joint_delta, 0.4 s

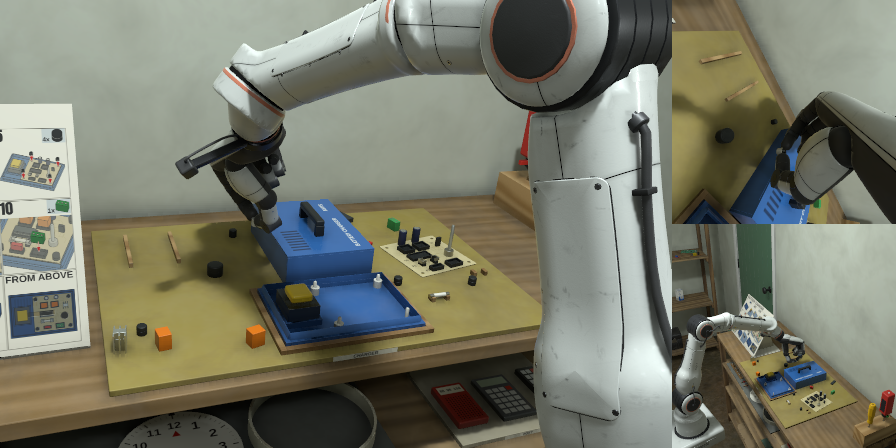R joints -6 14 100 -51 41 13, 707 -32 894, 0 -40 -92, 100 1 0, 0, tips 24 51 154, 26 81 156, 9 62 95, -14 58 85, -30 58 76. Torso joints 346. Base. Camera -108 389 1310, 75 -52 -41, -53 -84 9

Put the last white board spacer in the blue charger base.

R519387618464536549500t501504498i501496499m500501497r500502497l500500498 B500500500
